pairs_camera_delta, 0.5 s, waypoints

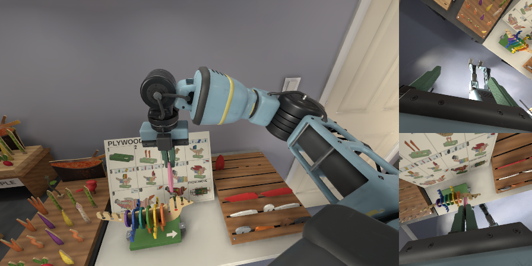R -83 82 446, 0 84 54, 100 -4 7, 5. L -401 112 84, 0 85 53, 88 -25 41, 110. Base. Head -28 32. Camera 599, 0 -85 -53

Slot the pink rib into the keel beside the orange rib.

R: position x=-18 y=+26 z=+2 rotation rx=+0.1 ry=-3.8 rz=-2.2 grip=-5 | L: position x=+0 y=+0 z=+0 | base forward=+0 left=+0 turn_left=+0.0
